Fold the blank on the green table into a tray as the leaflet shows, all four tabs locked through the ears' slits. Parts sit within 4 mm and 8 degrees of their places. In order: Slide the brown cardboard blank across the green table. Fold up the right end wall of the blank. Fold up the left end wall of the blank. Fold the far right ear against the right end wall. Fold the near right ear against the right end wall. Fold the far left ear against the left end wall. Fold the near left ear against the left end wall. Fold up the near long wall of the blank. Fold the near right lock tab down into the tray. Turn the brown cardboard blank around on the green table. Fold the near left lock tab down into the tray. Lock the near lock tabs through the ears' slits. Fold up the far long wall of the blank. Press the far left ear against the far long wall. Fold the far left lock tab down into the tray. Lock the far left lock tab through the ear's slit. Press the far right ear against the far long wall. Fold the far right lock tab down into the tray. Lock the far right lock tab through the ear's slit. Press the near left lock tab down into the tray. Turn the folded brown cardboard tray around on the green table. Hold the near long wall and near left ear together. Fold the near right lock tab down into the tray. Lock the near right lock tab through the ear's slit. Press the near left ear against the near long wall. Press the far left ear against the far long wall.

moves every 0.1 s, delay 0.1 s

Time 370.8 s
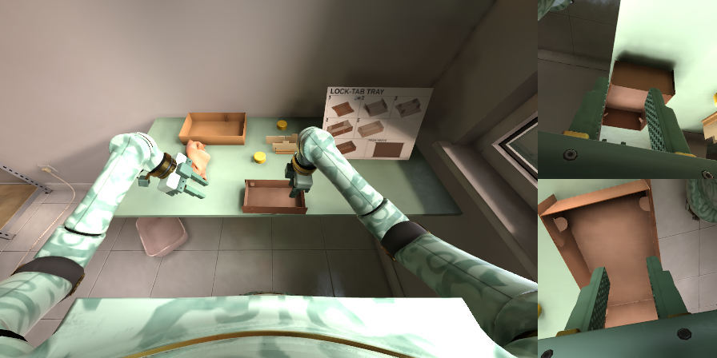C554 R519630333486599502498502400036e572598280 L446625327550587501502498600036e395596261 E500554

hold
hold
hold
L499500499
hold
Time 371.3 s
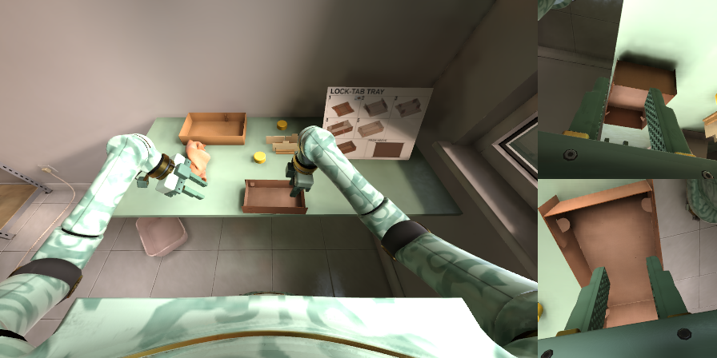C554 R519630333486599502498502400036e572598280 L446625326550586501502498600036e395595261 E500554

hold
L500499499
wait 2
R520495495500500505500
R541490490500500511500
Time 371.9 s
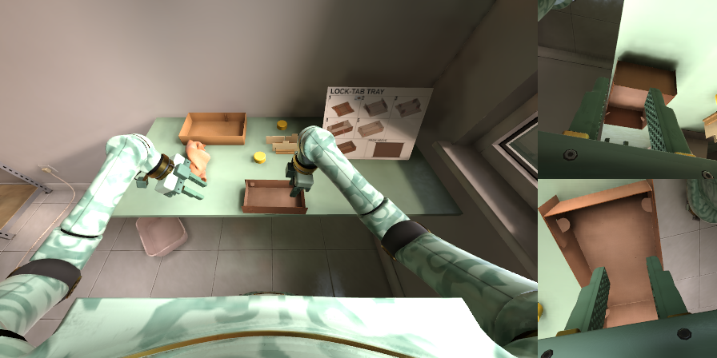C554 R519630333486599502498502400036e572598280 L446625326550587501502498600036e394595261 E500554

R553488487500500513500e548503470
R552488487500499513500e543501469
R550487487500499513500e541498468
R550487487500500513500e538495468
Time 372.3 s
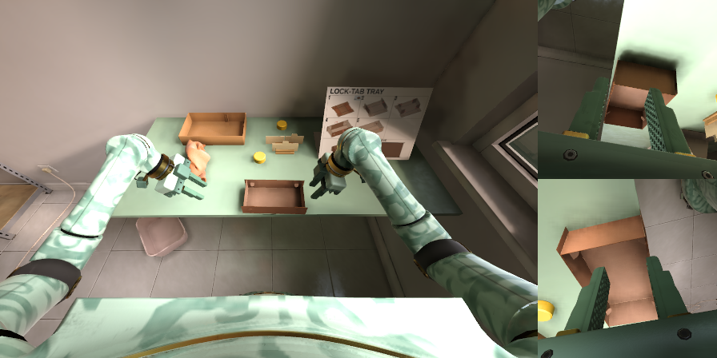C554 R538626328470595502498502400036e589599269 L446625326550586501502498600036e394595261 E500554

R551488487500500513500e535493468
R548488488500500512500e530491472
R530492493500500507500
R512497497
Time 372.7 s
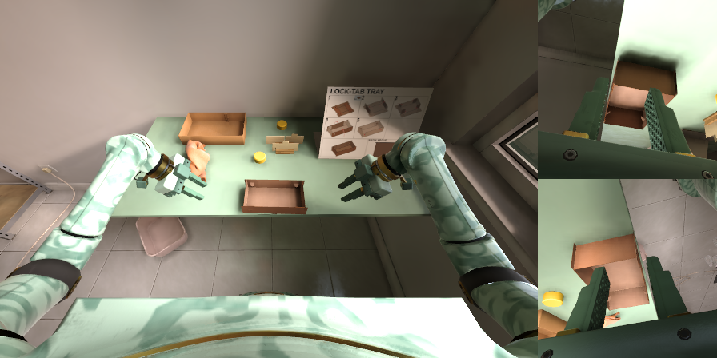C554 R558621323452588502498502400036e604596256 L446625326550586501502498600036e394595261 E500554

hold
R499500500500499500500
hold
hold
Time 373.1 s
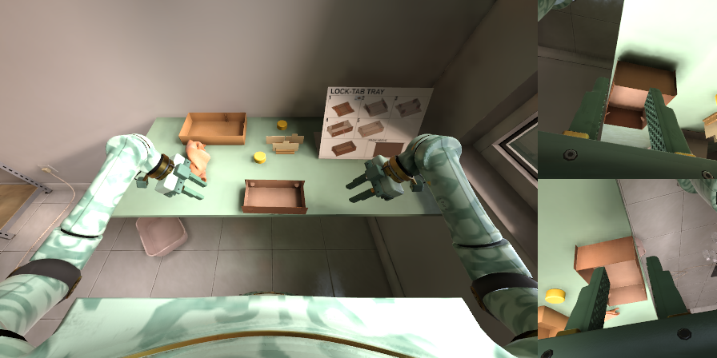C554 R561620322450587502498502400036e606595254 L446625326550586501502498600036e394595261 E500554

hold
hold
hold
hold
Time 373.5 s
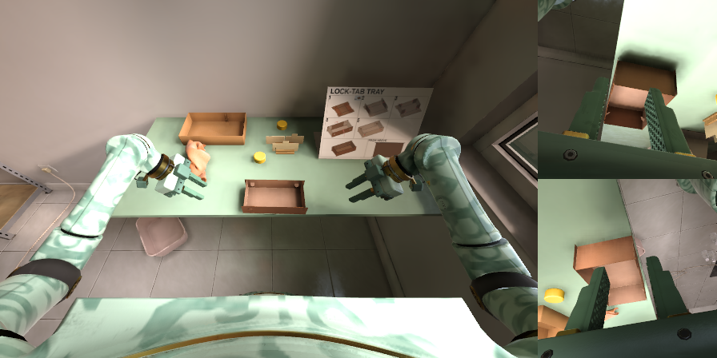C554 R561620322450587502499502400036e606595254 L446625326550586501502498600036e394595261 E500554

hold
hold
hold
hold
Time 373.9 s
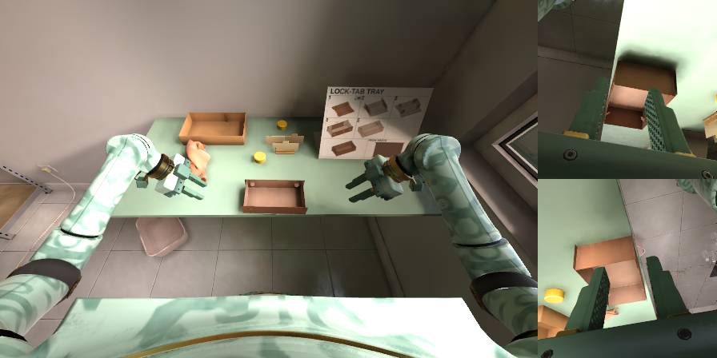C554 R561620322450587502499502400036e606595254 L446625326550587501502498600036e394595261 E500554

done
